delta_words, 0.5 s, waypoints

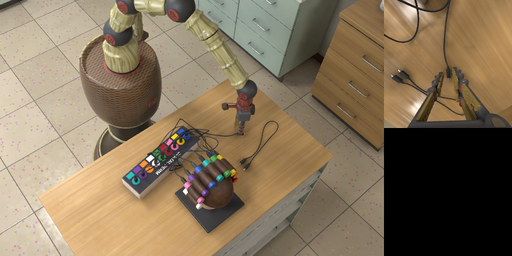R 255 1538 1026, 2 100 -1, -2 1 100, 24. Base. Camera 2437, 2 83 56, 100 -2 0

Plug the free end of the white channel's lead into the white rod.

R left 4 down 25 ccw 2 close 24 B500500500
